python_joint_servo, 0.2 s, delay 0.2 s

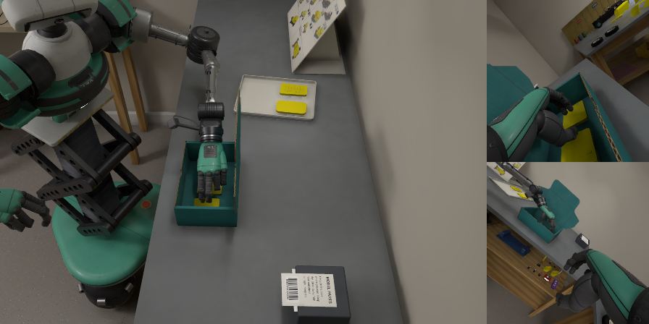R joints 90 124 -72 120 135 -57 -45, 362 -424 167, 20 15 -97, 80 54 25, 48, tips 15 15 124, 24 78 125, 6 78 125, -10 40 66, -22 39 59. L joints 82 27 -78 87 76 -35 0, 589 -86 34, 16 -31 -94, -50 79 -34, 31, tips 14 -24 124, 24 -69 125, 6 -70 125, -10 -40 66, -22 -40 59. Torso joints 202. Base. Camera 1050 -688 973, -34 59 -73, 87 49 -1
right.servo_j([1.579, 2.165, -1.249, 2.096, 2.351, -0.990, -0.793])
right.gripper.move(0.048)
right.move_thumb(0.015, 0.015, 0.124)
right.move_index(0.024, 0.078, 0.125)
right.move_middle(0.006, 0.078, 0.125)
right.move_ring(-0.010, 0.040, 0.066)
right.move_little(-0.022, 0.039, 0.059)
left.servo_j([1.431, 0.474, -1.369, 1.524, 1.318, -0.611, 0.002])
left.gripper.move(0.031)
left.move_thumb(0.014, -0.024, 0.124)
left.move_index(0.024, -0.069, 0.125)
left.move_middle(0.006, -0.070, 0.125)
left.move_ring(-0.010, -0.040, 0.066)
left.move_little(-0.022, -0.040, 0.059)
torso.move(0.202)
base.move(0.000, 0.000, 0.000)

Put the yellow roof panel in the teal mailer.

right.move_little(-0.021, 0.039, 0.059)
left.servo_j([1.613, 0.469, -1.346, 1.534, 1.447, -0.952, -0.036])
left.gripper.move(0.060)
left.move_thumb(0.015, -0.007, 0.124)
left.move_index(0.024, -0.087, 0.125)
left.move_middle(0.007, -0.087, 0.125)
